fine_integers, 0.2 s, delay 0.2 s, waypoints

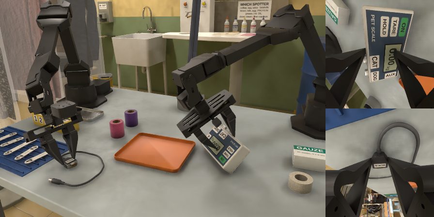R 497 -203 20, 14 41 -90, -94 34 1, 30. L 359 182 65, -31 43 -85, 47 -71 -53, 53. Camera 1005 264 397, -87 -33 -36, -34 94 -3
49747,-20336,1956,-15760,22589,3652,2999,35949,18169,6456,-24864,-7589,2428,5263

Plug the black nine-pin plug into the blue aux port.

49739,-20274,1948,-15807,22626,3627,2072,36432,17590,6875,-23703,-7360,2757,3830
